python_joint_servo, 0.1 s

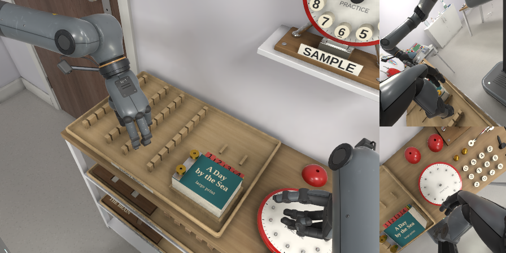R joints 38 74 -36 94 102 -90 95, 534 -314 168, -28 81 -52, 16 -50 -85, 45, tips 17 16 123, 26 78 125, 6 78 124, -13 40 66. L joints 62 67 -58 127 107 -60 -34, 432 43 210, 0 0 -100, 19 98 0, 60, tips 17 -9 124, 27 -85 124, 6 -85 125, -13 -40 66. Torso joints 638. Base. Camera 193 -340 727, 50 43 -75, 67 -74 2
right.servo_j([0.659, 1.297, -0.625, 1.642, 1.784, -1.566, 1.662])
right.gripper.move(0.045)
right.move_thumb(0.017, 0.016, 0.123)
right.move_index(0.026, 0.078, 0.125)
right.move_middle(0.006, 0.078, 0.124)
right.move_ring(-0.013, 0.040, 0.066)
left.servo_j([1.090, 1.175, -1.015, 2.220, 1.865, -1.046, -0.596])
left.gripper.move(0.060)
left.move_thumb(0.017, -0.009, 0.124)
left.move_index(0.027, -0.085, 0.124)
left.move_middle(0.006, -0.085, 0.125)
left.move_ring(-0.013, -0.040, 0.066)
torso.move(0.638)
base.move(0.000, 0.000, 0.000)

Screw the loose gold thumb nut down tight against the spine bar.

finish()
